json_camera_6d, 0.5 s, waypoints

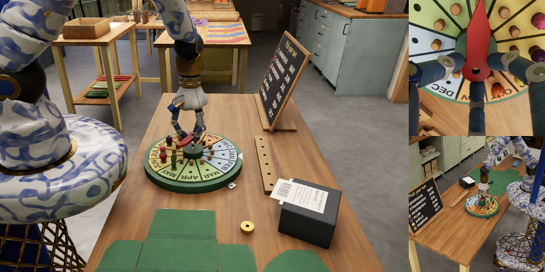R -36 -8 869, 1 86 50, -53 -42 73, 29, tips 0 -23 146, 19 10 146, -20 12 146. Base. Camera 527, 0 -87 -50
{"arm": {"position": [-0.036, -0.008, 0.869], "rotation": [-0.846, 0.276, -0.456, -0.533, -0.422, 0.733], "gripper": 0.029, "thumb": [0.000, -0.023, 0.146], "index": [0.019, 0.010, 0.146], "middle": [-0.020, 0.012, 0.146]}, "base": [0.000, 0.000, 0.000]}

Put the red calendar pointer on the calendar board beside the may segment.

{"arm": {"position": [-0.036, 0.000, 0.873], "rotation": [-0.846, 0.276, -0.456, -0.533, -0.422, 0.733], "gripper": 0.025, "thumb": [0.000, -0.022, 0.146], "index": [0.017, 0.009, 0.146], "middle": [-0.019, 0.011, 0.146]}, "base": [0.000, 0.000, 0.000]}
